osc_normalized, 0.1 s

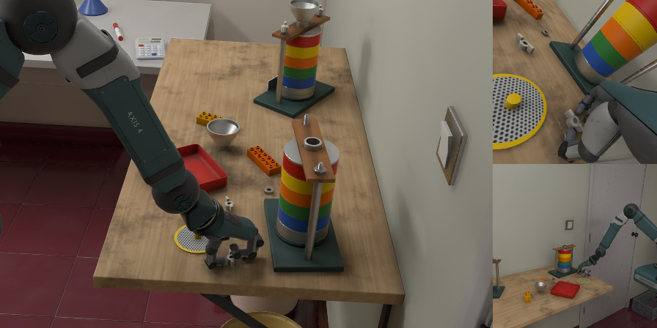R 503 316 -2, 0 0 -100, 83 56 0, 18, tips 16 24 106, 17 70 108, 7 44 70. Base. Camera 654 -562 815, -13 82 -55, 98 19 5

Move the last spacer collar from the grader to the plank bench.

[0.000, 0.000, 0.015, 0.000, 0.000, 0.000, 0.64, 0.000, 0.000, 0.000, 0.000, 0.000, 0.000, 0.000, 0.000, 0.000, 0.000, 0.000, 0.000]
